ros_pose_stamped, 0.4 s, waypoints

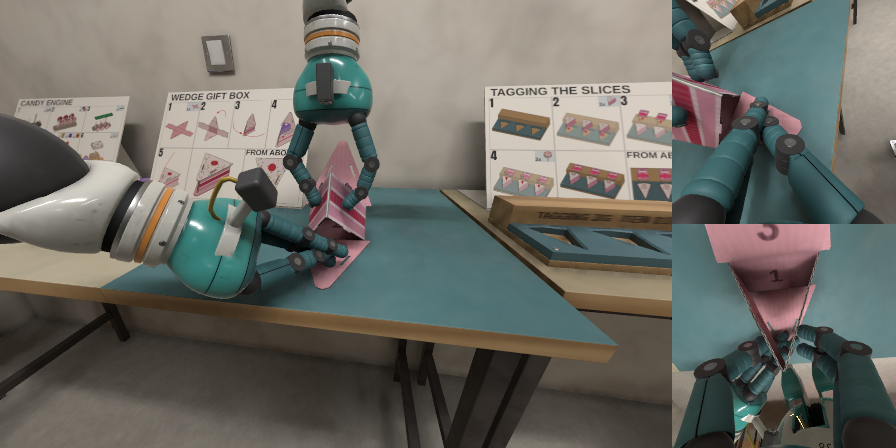R 466 -74 85, -7 2 -100, -37 -93 1, 29, tips 0 -24 145, 12 22 146, -12 22 146. L 406 -53 13, 23 -82 -52, -86 9 -51, 0, tips 0 -25 141, 12 -26 158, -12 -23 157. Base. Head -12 22. Camera 190 -19 159, 91 -19 -37, -21 -98 0
right_pose: {position: {x: 0.4664, y: -0.0736, z: 0.0850}, orientation: {x: -0.981, y: 0.189, z: 0.038, w: 0.000}}
right_gripper: {position: 0.0289}
right_thumb: {thumb_x: 0.0000, thumb_y: -0.0241, thumb_z: 0.1449}
right_index: {index_x: 0.0115, index_y: 0.0221, index_z: 0.1464}
right_middle: {middle_x: -0.0115, middle_y: 0.0216, middle_z: 0.1461}
left_pose: {position: {x: 0.4056, y: -0.0531, z: 0.0130}, orientation: {x: 0.494, y: -0.720, z: 0.462, w: 0.157}}
left_gripper: {position: 0.0000}
left_thumb: {thumb_x: 0.0000, thumb_y: -0.0251, thumb_z: 0.1412}
left_index: {index_x: 0.0115, index_y: -0.0264, index_z: 0.1579}
left_middle: {middle_x: -0.0115, middle_y: -0.0231, middle_z: 0.1568}
base: {forward: 0.0000, left: 0.0000, turn_left: 0.000}
head: {pan: -0.209, tilt: 0.383}

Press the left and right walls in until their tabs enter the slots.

right_pose: {position: {x: 0.4635, y: -0.0726, z: 0.0832}, orientation: {x: -0.982, y: 0.190, z: 0.018, w: -0.004}}
right_gripper: {position: 0.0248}
right_thumb: {thumb_x: 0.0000, thumb_y: -0.0222, thumb_z: 0.1449}
right_index: {index_x: 0.0115, index_y: 0.0192, index_z: 0.1463}
right_middle: {middle_x: -0.0115, middle_y: 0.0196, middle_z: 0.1461}
left_pose: {position: {x: 0.4065, y: -0.0447, z: 0.0219}, orientation: {x: 0.504, y: -0.717, z: 0.452, w: 0.166}}
left_thumb: {thumb_x: 0.0000, thumb_y: -0.0316, thumb_z: 0.1369}
left_index: {index_x: 0.0115, index_y: -0.0153, index_z: 0.1549}
left_middle: {middle_x: -0.0115, middle_y: -0.0181, middle_z: 0.1572}
head: {pan: -0.208, tilt: 0.382}
